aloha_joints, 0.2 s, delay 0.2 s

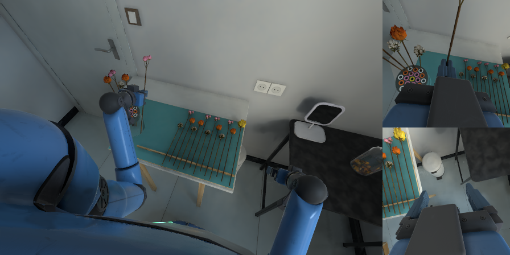R joints 1 -9 134 0 -93 -1, 459 -220 179, 53 0 -85, 0 -100 0, 94. L joints 35 10 126 24 -83 -22, 547 437 309, 83 10 -55, 9 -99 -4, 4. Torso joints 737. Base. Head 22 54. Camera 98 27 833, 54 22 -81, 37 -93 0
[0.615, 0.168, 2.202, 0.412, -1.447, -0.390, 0.04, 0.014, -0.161, 2.340, 0.004, -1.617, -0.009, 1.00, 0.737, 0.000, 0.000, 0.000, 0.383, 0.943]

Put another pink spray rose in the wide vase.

[0.801, 0.185, 2.164, 0.696, -1.224, -0.536, 0.00, 0.012, -0.161, 2.339, 0.002, -1.618, -0.008, 1.00, 0.737, 0.000, 0.000, 0.000, 0.383, 0.943]
